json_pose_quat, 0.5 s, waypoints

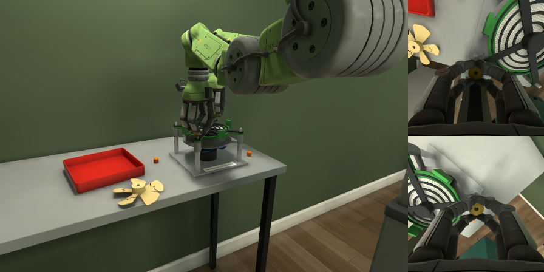R 603 -66 970, 0 0 -100, 58 -82 0, 0, tips 20 -2 146, 18 7 146, -18 7 146, -18 -5 147. L 454 111 968, 0 0 -100, 19 -98 0, 0, tips 19 6 145, 18 -8 145, -18 -7 145, -18 7 145. Base. Camera -171 519 1205, 78 -54 -32, -56 -83 2
{"right": {"position": [0.603, -0.066, 0.970], "rotation": [0.001, 0.953, 0.303, 0.001], "gripper": 0.000, "thumb": [0.020, -0.002, 0.146], "index": [0.018, 0.007, 0.146], "middle": [-0.018, 0.007, 0.146], "ring": [-0.018, -0.005, 0.147]}, "left": {"position": [0.454, 0.111, 0.968], "rotation": [0.001, 0.995, 0.098, 0.001], "gripper": 0.000, "thumb": [0.019, 0.006, 0.145], "index": [0.018, -0.008, 0.145], "middle": [-0.018, -0.007, 0.145], "ring": [-0.018, 0.007, 0.145]}, "base": [0.000, 0.000, 0.000]}

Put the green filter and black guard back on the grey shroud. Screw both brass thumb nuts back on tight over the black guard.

{"right": {"position": [0.603, -0.067, 0.960], "thumb": [0.019, 0.005, 0.142], "index": [0.018, -0.006, 0.140], "middle": [-0.018, -0.006, 0.140], "ring": [-0.018, 0.009, 0.140]}, "left": {"position": [0.454, 0.111, 0.960], "rotation": [-0.001, 0.996, 0.093, 0.001], "thumb": [0.018, 0.001, 0.143], "index": [0.019, 0.001, 0.141], "middle": [-0.017, 0.000, 0.142], "ring": [-0.017, -0.001, 0.142]}}
